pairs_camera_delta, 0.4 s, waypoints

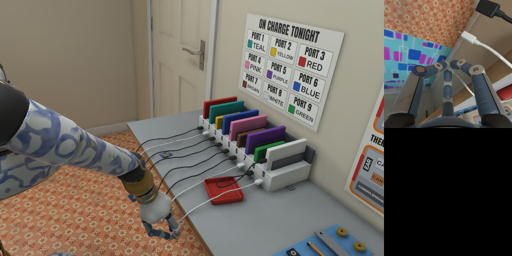R -60 292 802, 34 80 50, 87 -47 16, 11, tips 0 -12 147, 12 7 147, -13 7 147. Base. Camera 1367, 4 -88 -47

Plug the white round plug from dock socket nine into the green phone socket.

rotation rx=-0.1 ry=+0.2 rz=+0.4 grip=-9 thumb thumb_x=+0 thumb_y=+4 thumb_z=-1 index index_x=-5 index_y=-3 index_z=-1 middle middle_x=+5 middle_y=-2 middle_z=-1 | base forward=+0 left=+0 turn_left=+0.0
